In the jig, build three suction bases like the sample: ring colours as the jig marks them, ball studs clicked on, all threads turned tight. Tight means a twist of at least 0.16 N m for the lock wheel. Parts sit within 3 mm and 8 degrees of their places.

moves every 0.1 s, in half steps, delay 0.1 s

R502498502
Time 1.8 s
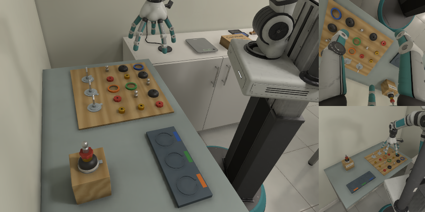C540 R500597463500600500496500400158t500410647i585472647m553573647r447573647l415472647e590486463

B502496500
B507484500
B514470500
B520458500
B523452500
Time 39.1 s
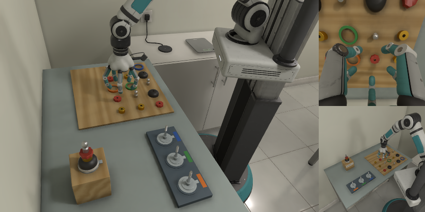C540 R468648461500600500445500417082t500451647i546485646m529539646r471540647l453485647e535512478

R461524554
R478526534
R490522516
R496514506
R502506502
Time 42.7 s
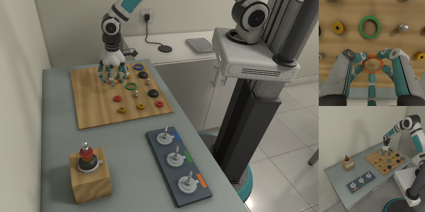C540 R462648467500600500445500416051t500471647i531490646m521529646r479529646l470491646e534512480

R555482415
R561486409
R561486409
R561488409r509489496
R561488409
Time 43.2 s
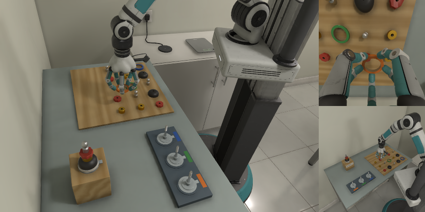C540 R477643444500600500445500416051t500471647i531490646m521529646r479529646l470491646e543507469

R561488409
R561486409
R561488409
R561488409
R561486409
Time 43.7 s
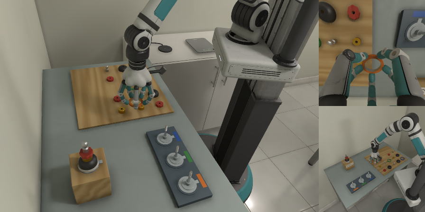C540 R493641419500600501445500416051t500471647i531490646m521529646r479529647l470491646e552505458

R561486409
R561488409
R561488409
R561486409
R561488409
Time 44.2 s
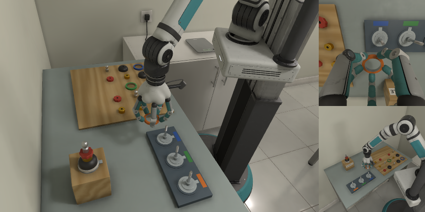C540 R509638394500600500445500416051t500471647i531490646m521529646r479529647l470491646e560506448

R561488409
R561488409
R561486409
R561488409
R559488411m491489496r510490495
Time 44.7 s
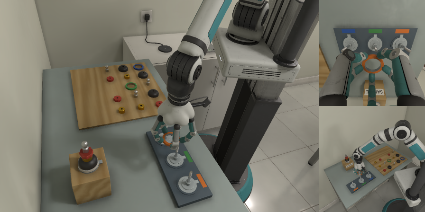C540 R525635368500600500445500416051t500471647i531490646m521529646r479529647l471491646e567510437

R557494417
R545512434
R532532454
R516558476
R506574494
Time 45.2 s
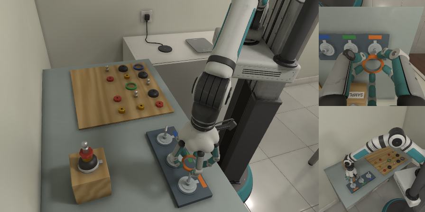C540 R537639350500600500445500416051t500471647i531490646m521529647r480530647l471491646e570519427

R502570502
R502552502
R502532502
R500518504
hold
